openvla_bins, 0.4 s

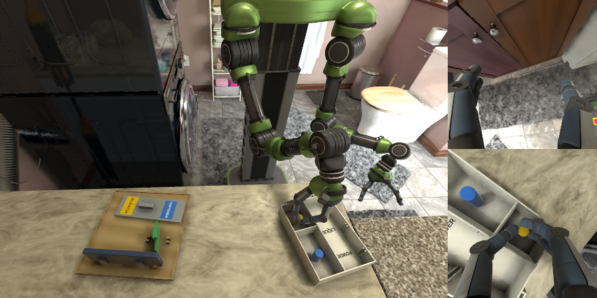R 229 201 641, -45 79 41, -79 -57 23, 7, tips 0 -14 145, 12 6 145, -12 14 147. L 713 233 992, 8 99 12, -90 2 43, 126, tips 0 75 145, 12 -74 147, -12 -74 147. Camera 1643, 0 -71 -70

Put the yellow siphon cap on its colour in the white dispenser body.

128 130 130 128 128 128 32 128 122 129 128 132 128 128 136 129 128 128 128 128 128 128 255 128 128 128 128 128 128 128 128 128
